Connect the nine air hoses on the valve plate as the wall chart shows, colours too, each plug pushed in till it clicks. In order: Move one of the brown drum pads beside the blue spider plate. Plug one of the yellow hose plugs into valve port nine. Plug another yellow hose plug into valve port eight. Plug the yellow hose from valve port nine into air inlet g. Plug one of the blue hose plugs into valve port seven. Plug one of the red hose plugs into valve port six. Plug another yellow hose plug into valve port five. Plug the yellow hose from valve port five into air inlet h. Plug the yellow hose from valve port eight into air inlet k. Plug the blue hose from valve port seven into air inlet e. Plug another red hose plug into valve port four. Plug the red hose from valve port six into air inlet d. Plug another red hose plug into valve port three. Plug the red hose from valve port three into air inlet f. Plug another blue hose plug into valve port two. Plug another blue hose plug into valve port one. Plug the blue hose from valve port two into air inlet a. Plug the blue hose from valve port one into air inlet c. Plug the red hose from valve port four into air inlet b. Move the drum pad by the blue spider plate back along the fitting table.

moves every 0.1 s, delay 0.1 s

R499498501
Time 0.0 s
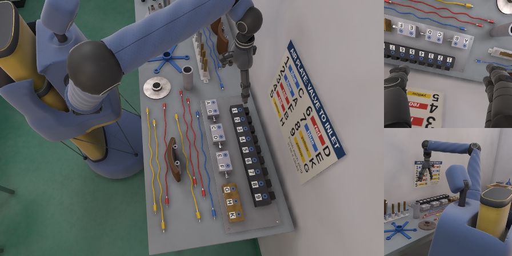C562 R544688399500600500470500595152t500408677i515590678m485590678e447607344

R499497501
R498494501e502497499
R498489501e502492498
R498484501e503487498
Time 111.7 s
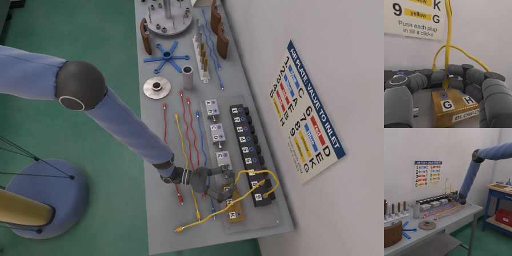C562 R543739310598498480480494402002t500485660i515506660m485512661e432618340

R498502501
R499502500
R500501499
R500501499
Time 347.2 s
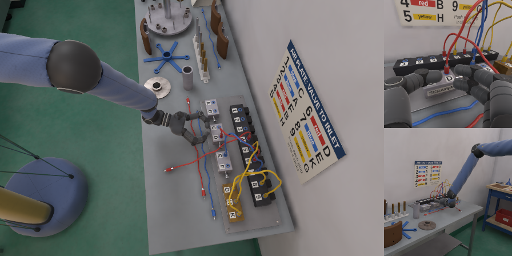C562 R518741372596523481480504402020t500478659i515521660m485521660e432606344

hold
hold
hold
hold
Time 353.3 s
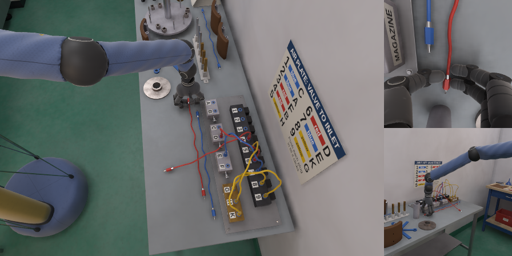C562 R497763422500600502401500486009t500483658i515514660m485514660e432615355

Ri500495500
hold
Ri500495500
Ri500496500
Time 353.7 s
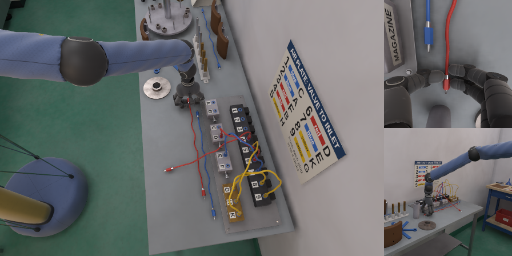C562 R497763422500600502401500486008t500481658i515509660m485515660e432615355

R499498499i500496500
R499496499t500501500i500499500
R499493499t500505499i500499499m500497499
R499488499i500499499
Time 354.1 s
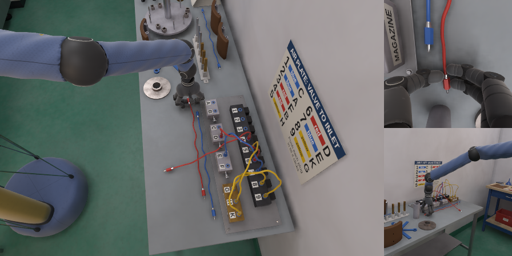C562 R497763422500600502401500486007t500481658i515506660m485515660e432614355

R498484499i500498499
R498481499t500503499i500497499m500497499
R499480499t500504498m500496499
R499486499t500505498
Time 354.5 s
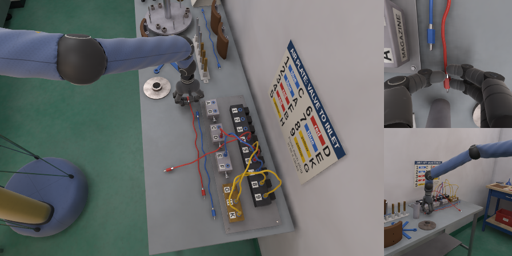C562 R497757422500600502401500486003t500484658i515506660m485513660e432610353

Ri500496498m500495498
Rt500506497
Rt500507497i500495498m500494498
Rt500507496
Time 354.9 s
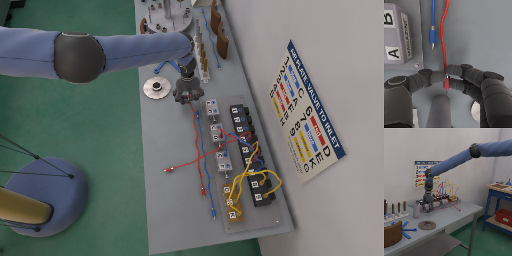C562 R497754422500600502401500486002t500484659i515505660m485513660e433608352

Rt500508495i500494497m500494497
Rt500509495m500493497
R495491500i500494497
R489478502i500493496m500492496
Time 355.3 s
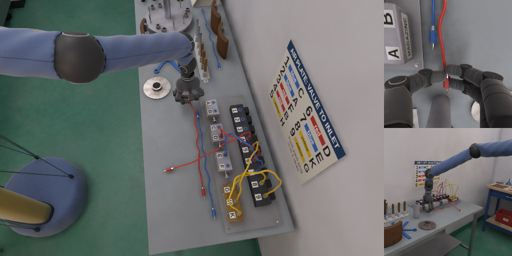C562 R497754422500600502401500486001t500484659i515504660m485512660e433608352

R480471504501499499500t500510494m500491496
R470473507
R465476509501499500500
R463478510501499500500
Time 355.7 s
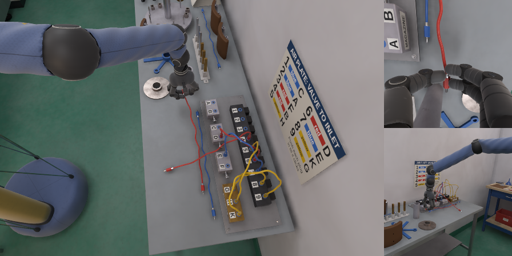C562 R489744424501600502401501485001t500485660i515504660m485512660e433598347

R462479511501499500500
R460480511501499501500
R460479511501499500500
R459479512501499500500
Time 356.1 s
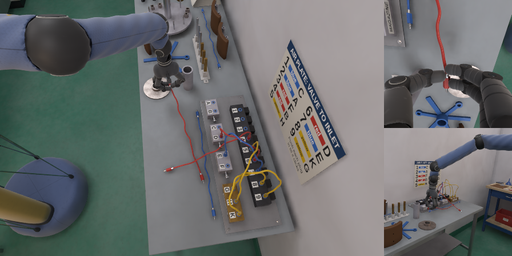C562 R473736429502600504401502483001t500485660i515504660m485512660e433589342

R459479511501499500500
R458480511501498501500
R458479513501498500500
R458478514501498500500
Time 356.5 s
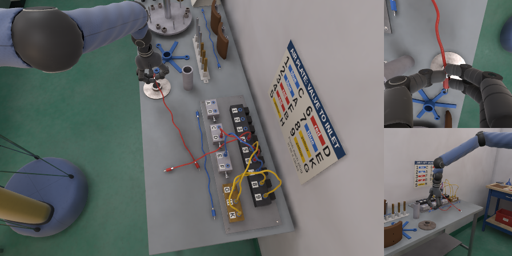C562 R452726436503600506402504481001t500484660i515504660m485512660e432582339

R458479514501498500500
R458478517502498499500
R460477520502496497500
R463476525503493495500
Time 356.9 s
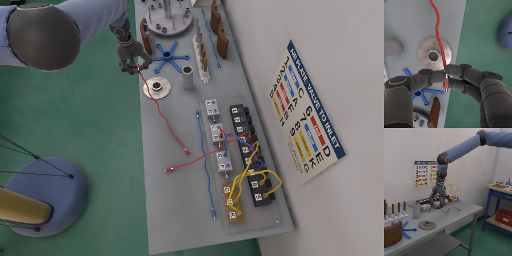C562 R437718442505600508402506479001t500484660i515504660m485512660e432582339

R478479529504491493500
R500485532504488490500
R521493529504487489500
R537500521503488488500
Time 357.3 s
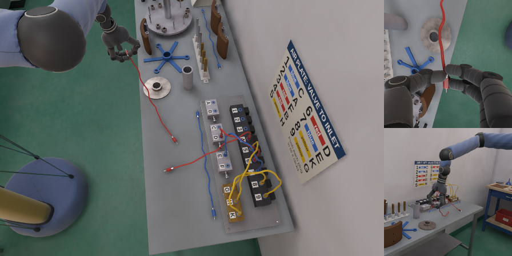C562 R429710455514598515408519466001t500484660i515504660m485512660e433587343

R545504510501490489500
R548507499499492489500
R548508491498493489500
R547509484496495489500
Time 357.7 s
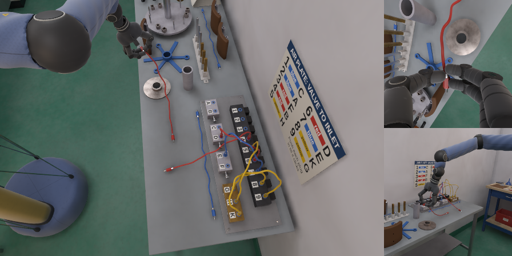C562 R448712461527595518418532452001t500484660i515504660m485512660e433590344

R545509478494497490500
R543510475494498491500
R543510472493499491500
R541509470492499491500
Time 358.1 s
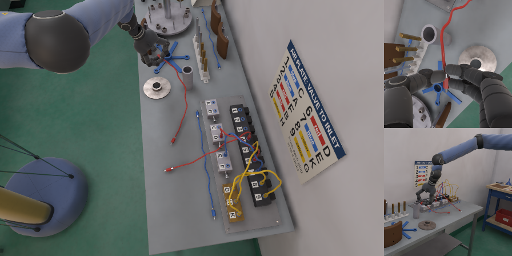C562 R468717453538591513426539445001t500484660i515504660m485512660e433589344

R539510469492500492500
R538510468492500492500
R538510467492501492500
R537510466492501492500
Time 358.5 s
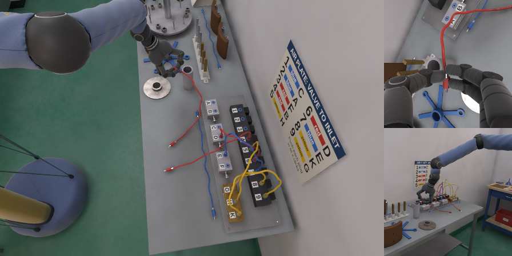C562 R486722440548587502431540439001t500484660i515504660m485512660e433590344

R536510466491501492500
R536510465490502492500
R537509465490502492500
R537508466491501492500
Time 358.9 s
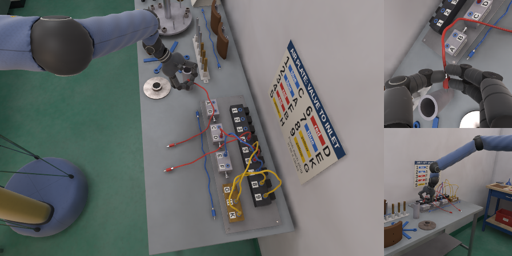C562 R503727425557581490434538435001t500484660i515504660m485512660e433593345

R537508466490501491500
R538507467489502491500
R539507468488502491500
R540506469488501490500
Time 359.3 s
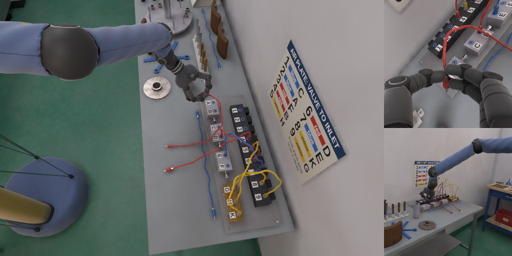C562 R520731411565572477437535431001t500484660i515504660m485512660e433600347

R540502473486501489500e497535520
R540498477484501488500
R539492485482501486500
R530489493482501487500
